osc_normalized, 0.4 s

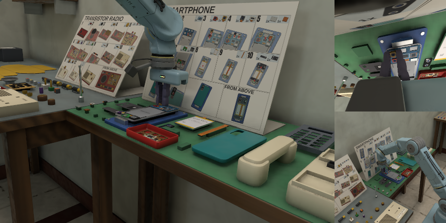R 642 -65 35, 0 0 -100, 1 -100 0, 12. Camera 104 -597 222, 70 66 -28, 69 -72 4

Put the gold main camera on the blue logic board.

[0.000, 0.000, 0.000, 0.000, 0.000, 0.000, 0.25]
